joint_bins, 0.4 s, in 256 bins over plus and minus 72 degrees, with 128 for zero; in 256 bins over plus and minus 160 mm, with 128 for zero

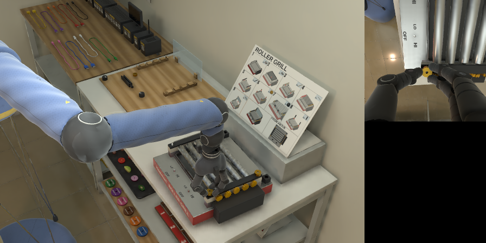R joints 81 86 -97 91 -74 -1 109, 558 -802 1018, 1 0 -100, 97 -24 1, 11, tips 0 -17 175, 15 17 177, -15 16 177. Torso joints 911. Base. Camera -150 -1535 2160, 48 61 -63, 78 -62 0

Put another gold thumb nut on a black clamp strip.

123 128 133 128 127 128 202 0 128 128 128 128 128 128 128 128 128 128 128 128 128
